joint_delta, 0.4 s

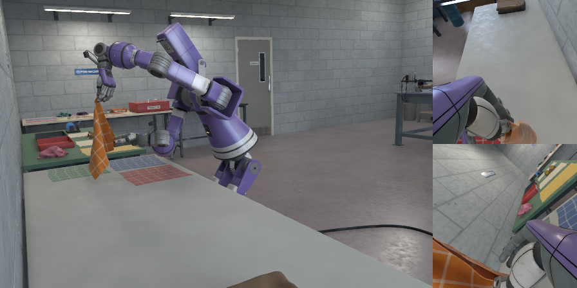R joints 53 -1 -59 103 -71 -108 152, 518 -34 991, 99 -7 -9, -7 -100 0, 23, tips 15 28 125, 21 66 125, 4 66 125, -13 67 122. L joints 149 -2 -99 50 102 -113 165, 579 -6 1194, 37 -25 -90, 30 -88 37, 0, tips 15 -47 123, 21 -53 127, 3 -45 124, -13 -47 122. Torso joints 410. Base. Camera 908 1641 1257, -48 -86 -18, -87 49 -5

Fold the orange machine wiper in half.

R477498534509483538489498t500500500i500499500m500499500r500499500 L502500500498500499499500t505471484i498525488m503509495 T499 B500500500
